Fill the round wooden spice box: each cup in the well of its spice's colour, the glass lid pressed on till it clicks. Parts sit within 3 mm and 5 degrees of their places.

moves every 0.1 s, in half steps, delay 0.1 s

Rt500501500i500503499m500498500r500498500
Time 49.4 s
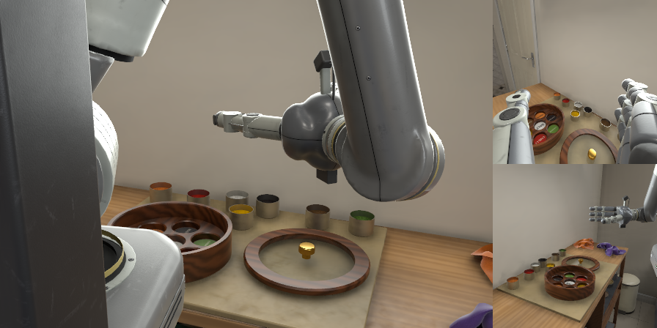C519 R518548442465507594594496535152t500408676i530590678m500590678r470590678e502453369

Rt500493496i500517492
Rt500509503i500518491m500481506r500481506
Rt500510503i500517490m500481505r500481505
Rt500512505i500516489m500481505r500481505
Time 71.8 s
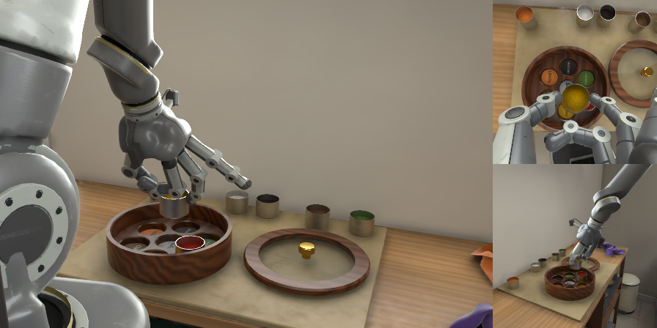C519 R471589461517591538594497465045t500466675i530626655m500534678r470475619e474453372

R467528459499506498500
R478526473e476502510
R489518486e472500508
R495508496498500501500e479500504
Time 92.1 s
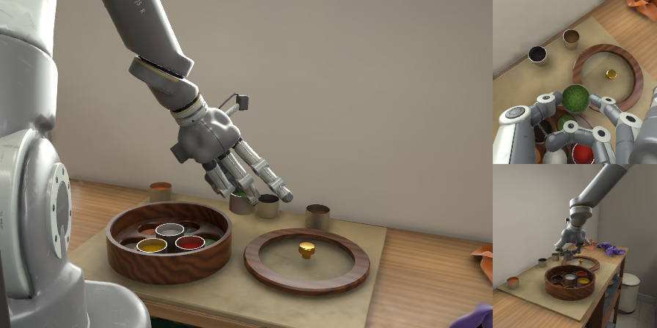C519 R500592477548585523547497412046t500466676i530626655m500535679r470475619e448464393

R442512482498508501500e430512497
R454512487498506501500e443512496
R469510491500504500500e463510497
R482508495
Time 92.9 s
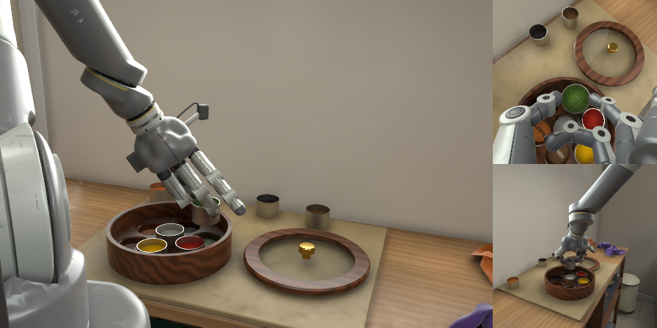C519 R485596472549585519541497409046t500466676i530626655m500535679r470475619e430467392

R500518500
R498526501
R498530501
R501528502
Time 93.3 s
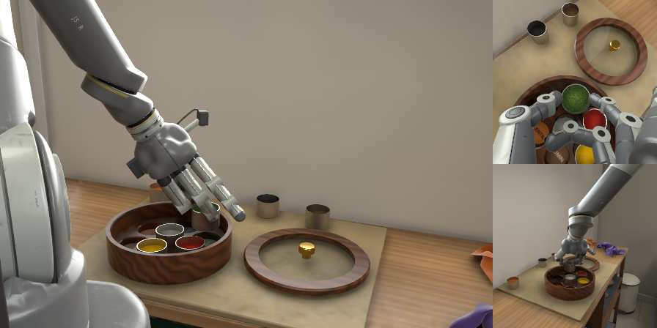C519 R485599472549585519541497409046t500466676i530626655m500535679r470475619e429470394

R502526499
R502522499
R500518500
R500516500e482518509
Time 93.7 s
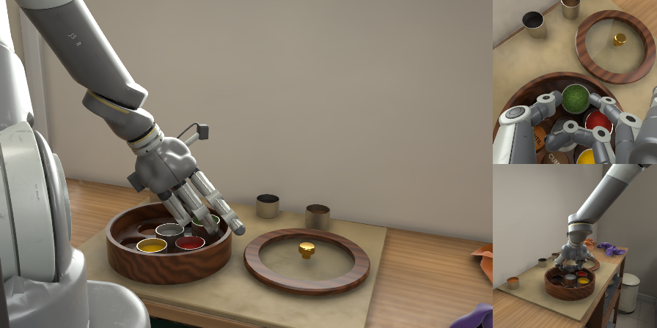C519 R485605472549585519541497409046t500466676i530626655m500535679r470475619e426474397

R500514500e481516507
R498508501e486512504
R500506500
hold
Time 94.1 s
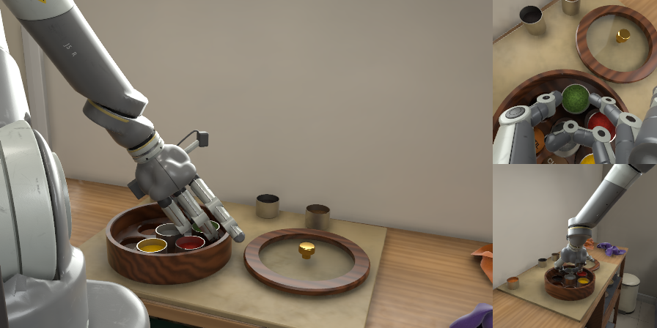C519 R485608473549585519541497409046t500466676i530626655m500535679r470475619e423477399

hold
Rt500491500m500505500
Rt500483499m500509500
Rt500479499m500512500
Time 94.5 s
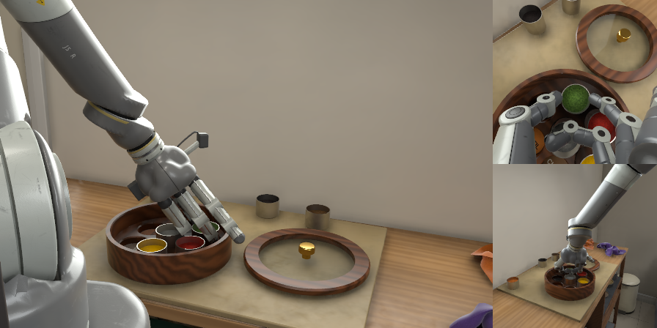C519 R485609473549585519541497409047t500465676i530626655m500535679r470475619e422477399

Rt500486499m500507500
Rt500500501m500500499
Rt500507501m500496500
Rt500509501m500496500
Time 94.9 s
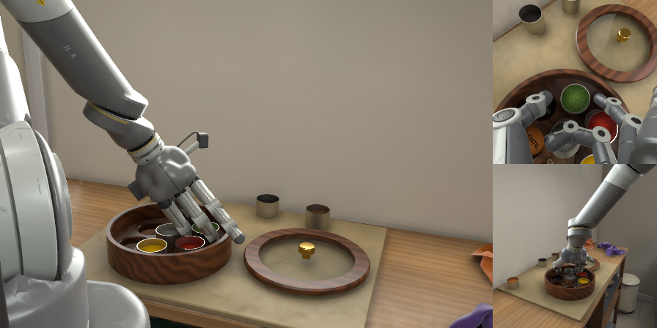C519 R485609472549585519541497409073t500448675i530626655m500544678r470475619e422477399

hold
hold
hold
hold
R500484500e493496493
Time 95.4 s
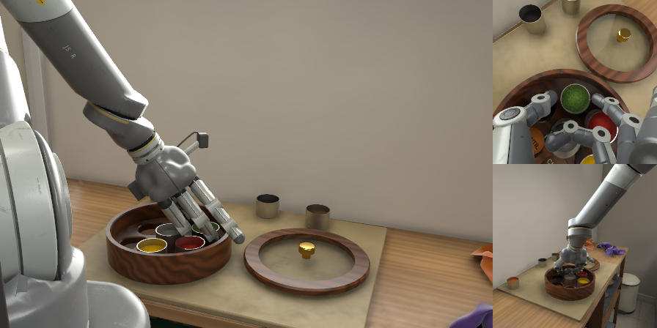C519 R485609472549585519541497409061t500457676i530626655m500541678r470475619e422477399

R504468502e490488485
R511450514500492500500e503480482
R525442532499484498500e516476485
R539450551500474500500e539480499
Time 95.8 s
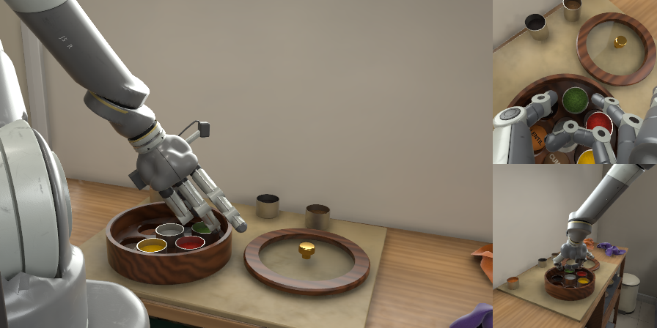C519 R486602474549585521544497410060t500457676i530626655m500541678r470475619e422475396

R550468565500468500500e565486513
R555484572500464500500e580492523
R554496570500464500500e590498526
R553504568501462502500e597504526
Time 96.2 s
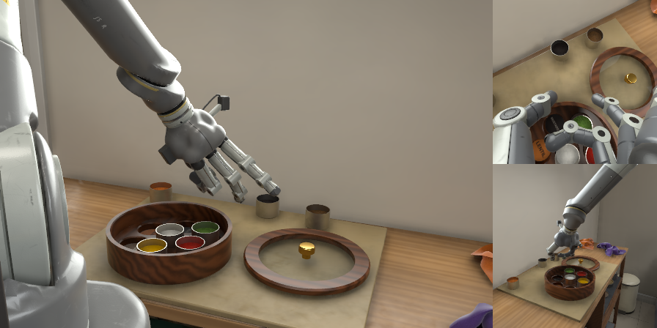C519 R496594488543585531563496423060t500457676i530626655m500540678r470475619e434472398

R552510567501462502500
R553516568503464501500e595520527
R553520568503466501500e594530528
R546520561501470502500e589532522
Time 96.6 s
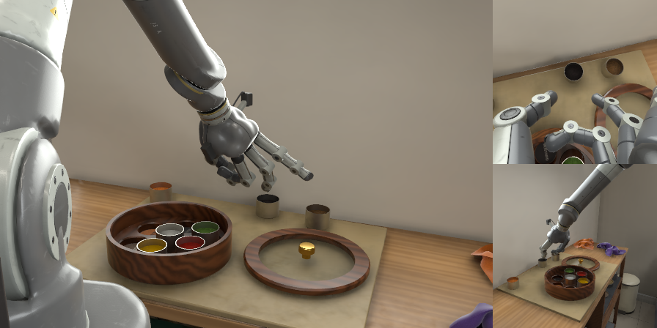C519 R508596503533585541582495443060t500457676i530626655m500540678r470475619e455475405

R538516549501478502500
R525512532503486501500
R512510519503492501500
R505506508501496502500
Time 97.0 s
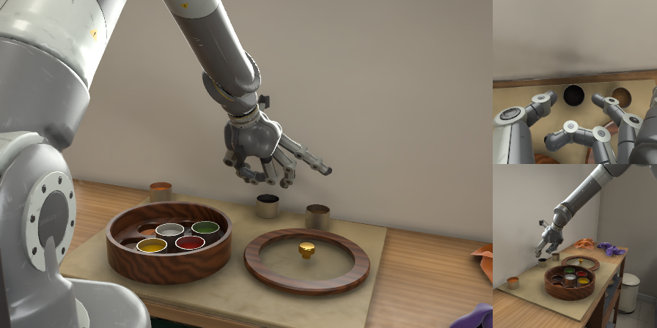C519 R516600514526585546591495458060t500457676i530626655m500540678r470475619e470481409

R502502503501498502500
R500500500
hold
hold
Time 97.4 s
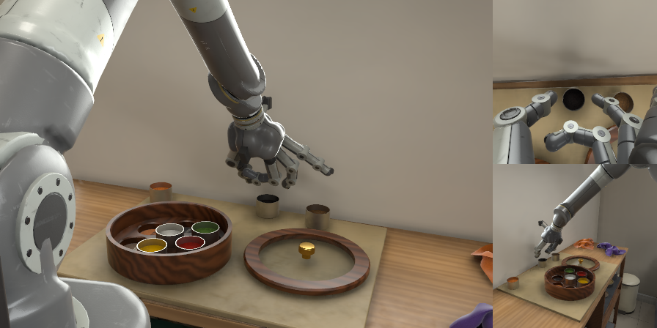C519 R517600516524585547591496460060t500457676i530626655m500540678r470475619e472482409

hold
R500512500
R500524500
R500532500
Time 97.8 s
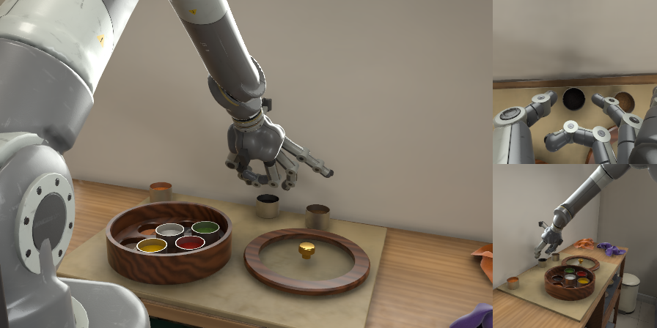C519 R517602516524585547591496459060t500457676i530626655m500540678r470475619e472483409

R500532500
R499532498
R500530500
R500520500
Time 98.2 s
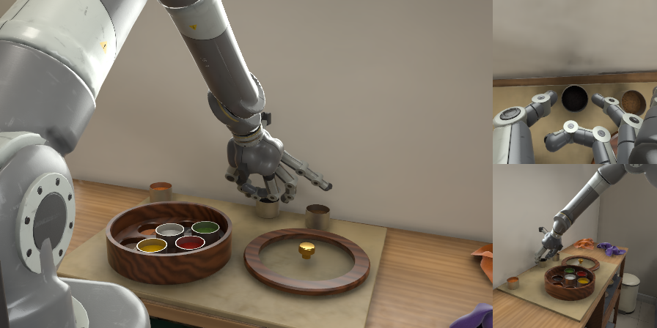C519 R516610516524585547591496459060t500457676i530626655m500540678r470475619e473487412

R499512498
R499506498
hold
hold
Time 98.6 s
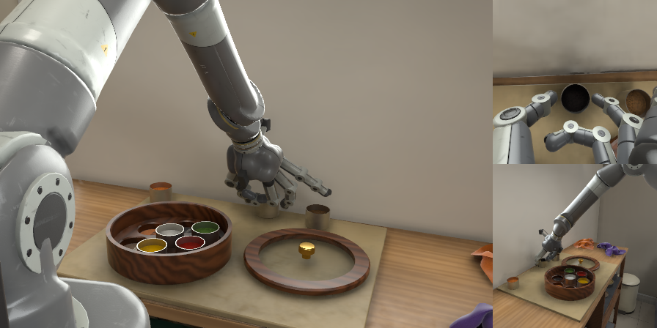C519 R516612516524585547591496460060t500457676i530626655m500540678r470475619e473488413

hold
Rt500508500m500492500
hold
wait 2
Rt500505499m500496499
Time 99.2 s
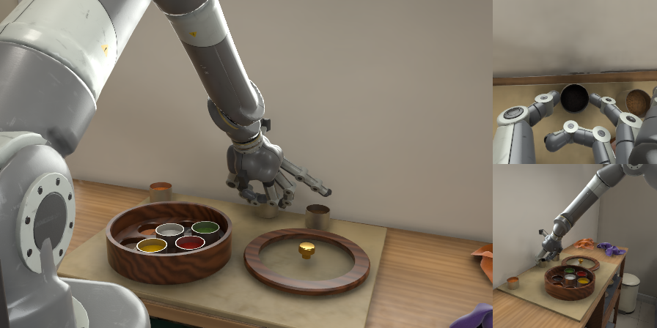C519 R516612516524585547591496460049t500463676i530626655m500535679r470475619e473488413

Rt500507499m500494499
Rt500509499m500492498
Rt500510499m500490498
Rt500510498m500488497
Rm500486497
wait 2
R499486498
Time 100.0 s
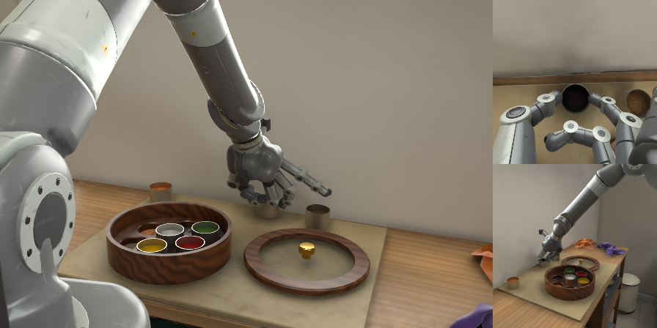C519 R516612516524585547591496459046t500465676i530626655m500535678r470475619e473488413

R495474496
R481462486500496500500
R466456472500494500500
R449452461500490500500
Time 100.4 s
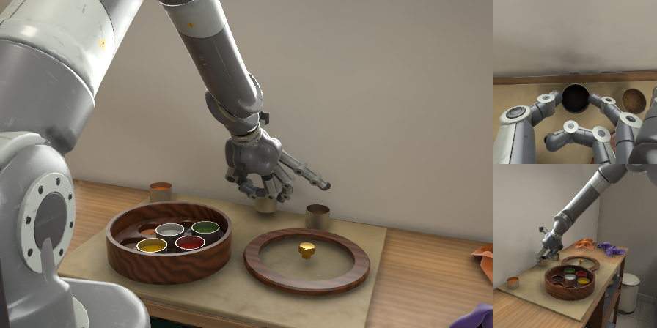C519 R515607514524585548592496461046t500466676i530626655m500535678r470475619e472484411

R437454452498486501500
R431460447498484501500
R429466443498482501500
R426474443498482501500
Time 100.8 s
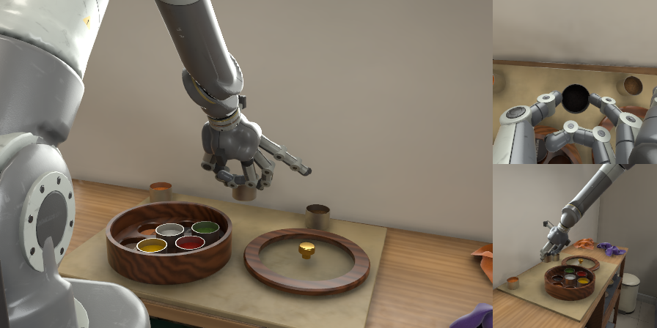C519 R501597504519584550595496470046t500466676i530626655m500535678r470475619e467471400

R426480443500482500500
R428490446498484501500
R436498451498486501500
R449508461498490501500
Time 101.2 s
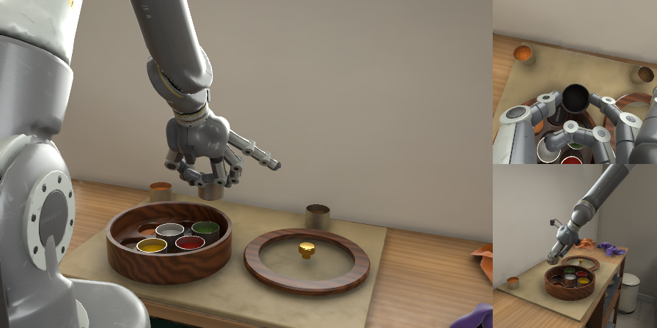C519 R485592491512584552598496483046t500466676i530626655m500535678r470475619e463462389

R460516471498492501500
R477518482
R488514489500496500500
R495508496
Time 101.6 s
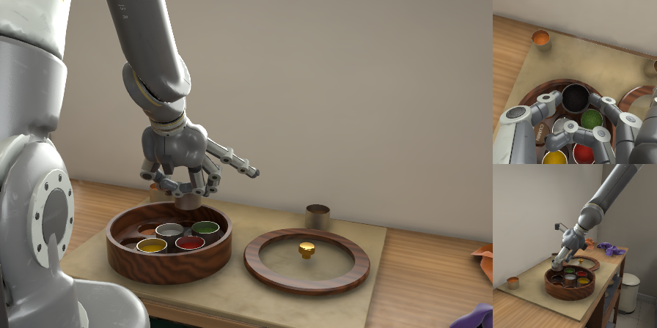C519 R476595484509585552599496489046t500466676i530626655m500535678r470475619e460460387

hold
R500500500
hold
R500500500
R500508500
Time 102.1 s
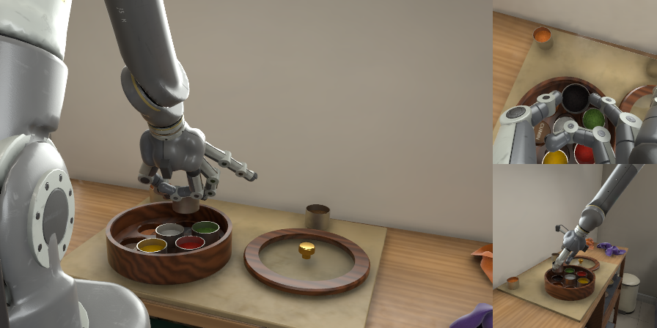C519 R475596484508585553599496490046t500466676i530626655m500535678r470475619e460460387

R499518498
R499524498
R499528498
R500530500
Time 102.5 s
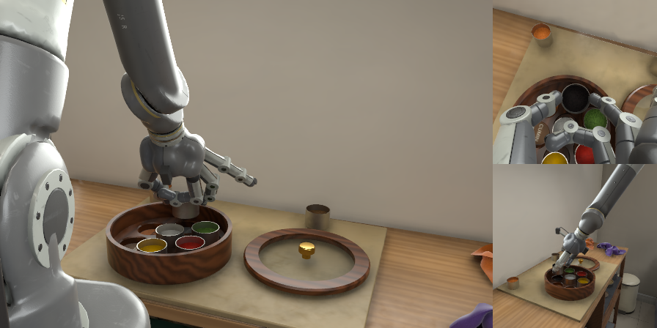C519 R475600484508585552599496490046t500466676i530626655m500535678r470475619e460461389

R500528500
R500522500
R502518499
R502516499
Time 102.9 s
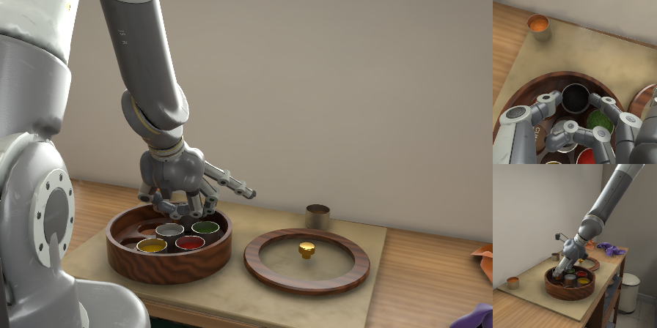C519 R475606484508585552599496490046t500466676i530626655m500535678r470475619e460465394

R500514500
R500508500
R500504500
hold
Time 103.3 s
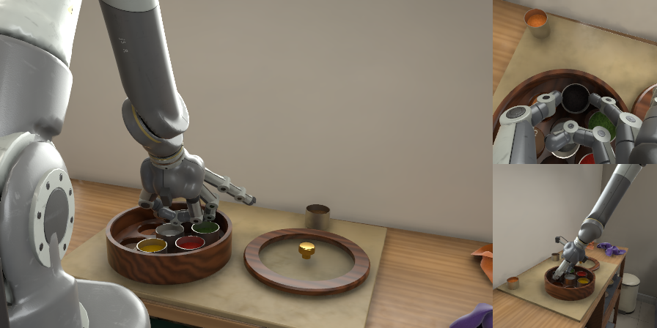C519 R475609484508585553599496490046t500466676i530626655m500535678r470475619e460466396

R500502500
hold
hold
Rt500489500m500505500
Rt500480499m500509500
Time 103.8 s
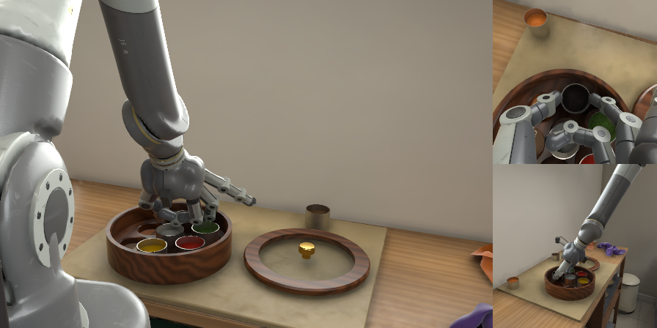C519 R475609484508585553599496490046t500466676i530626655m500535678r470475619e460467396

Rt500479499m500512500
Rt500486499m500507500
Rt500501500m500500499
Rt500508500m500496500
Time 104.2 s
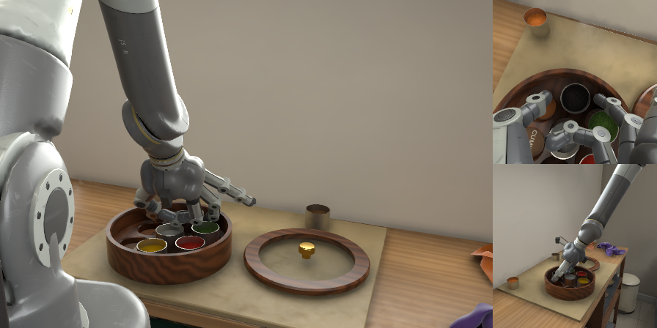C519 R475609484508585553599496490075t500447676i530626655m500545678r470475619e460467396

Rt500510500
Rt500507500m500498500
hold
hold
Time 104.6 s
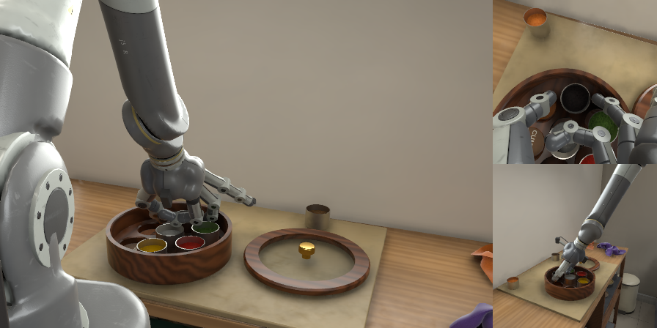C519 R475609484508585553599496490062t500456676i530626655m500541678r470475619e460467396

hold
R500488500t500501500
R500474500
R496456509
R491446523500496500500
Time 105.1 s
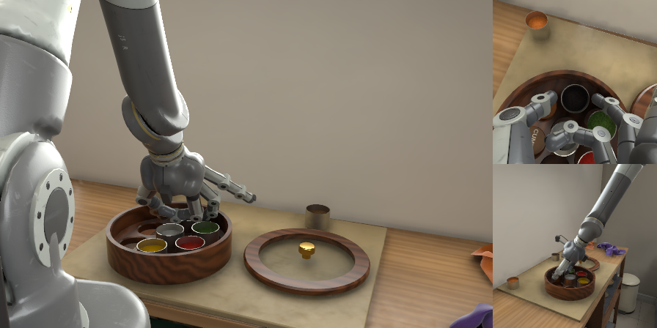C519 R475607484508585553599496490061t500457676i530626655m500541678r470475619e460465394

R479448546500492500500
R471458570498492501500
R465476583498490501500
R462492586500488500500e513532539
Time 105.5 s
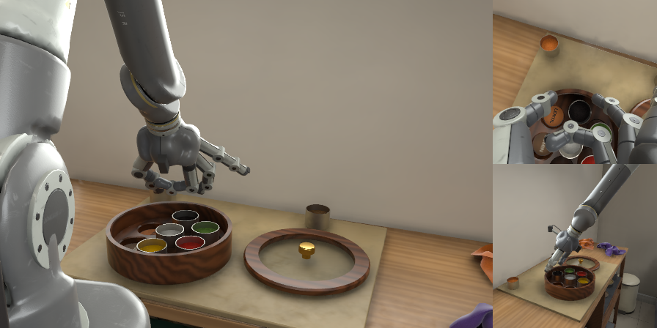C519 R471596494506585553600497494061t500457676i530626655m500541678r470475619e460463392

R465504586502488499500
R466510585502488499500
R466516581501488502500
R469518571501490502500
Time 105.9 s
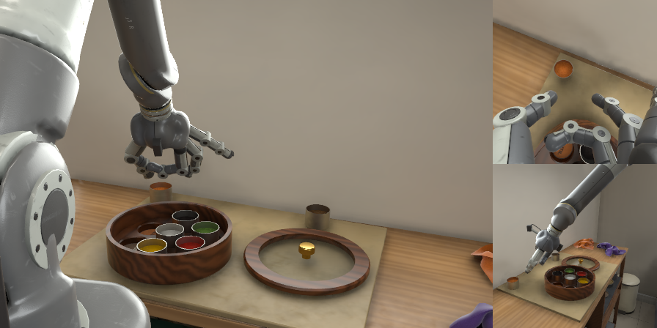C519 R463596513502585552600496503061t500457676i530626655m500541678r470475619e462472402

R477518557503492501500
R480516543503494501500
R486510530
R493506519502498499500
